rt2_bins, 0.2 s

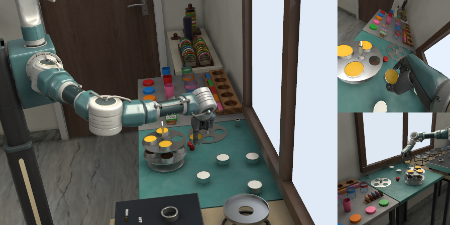R 518 -342 936, -14 8 -99, 51 86 0, 28, tips 15 16 124, 15 74 125, 7 43 64, -9 40 58, -21 40 52. Base. Camera 23 -1631 1745, 26 85 -46, 94 -34 -9

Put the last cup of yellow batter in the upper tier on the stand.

0 118 145 145 129 129 128 221 128 128 128 128 128 128 128 129 128 127 129 127 128 128 128 128 128 128
